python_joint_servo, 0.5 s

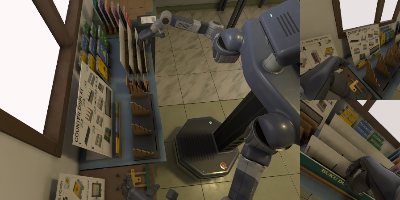R joints 97 70 -76 86 80 -60 -17, 452 -531 873, 11 1 -99, 99 -1 11, 14, tips 15 32 125, 23 61 125, 6 62 126, -10 40 66, -21 39 60. L joints 56 66 -38 73 90 -94 -3, 534 299 1004, -13 -55 -83, -93 35 -9, 96, tips 15 12 123, 21 -106 124, 4 -106 125, -13 -107 122, -28 -104 102. Torso joints 487. Base. Camera 503 367 1750, -4 -49 -87, -99 11 -1
right.servo_j([1.686, 1.217, -1.323, 1.502, 1.398, -1.050, -0.289])
right.gripper.move(0.014)
right.move_thumb(0.015, 0.032, 0.125)
right.move_index(0.023, 0.061, 0.125)
right.move_middle(0.006, 0.062, 0.126)
right.move_ring(-0.010, 0.040, 0.066)
right.move_little(-0.021, 0.039, 0.060)
left.servo_j([0.971, 1.159, -0.663, 1.277, 1.562, -1.637, -0.054])
left.gripper.move(0.096)
left.move_thumb(0.015, 0.012, 0.123)
left.move_index(0.021, -0.106, 0.124)
left.move_middle(0.004, -0.106, 0.125)
left.move_ring(-0.013, -0.107, 0.122)
left.move_little(-0.028, -0.104, 0.102)
torso.move(0.487)
base.move(0.000, 0.000, 0.000)

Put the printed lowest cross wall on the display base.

right.servo_j([1.685, 1.202, -1.330, 1.491, 1.386, -1.035, -0.299])
right.gripper.move(0.015)
left.servo_j([0.970, 1.161, -0.662, 1.276, 1.563, -1.638, -0.053])
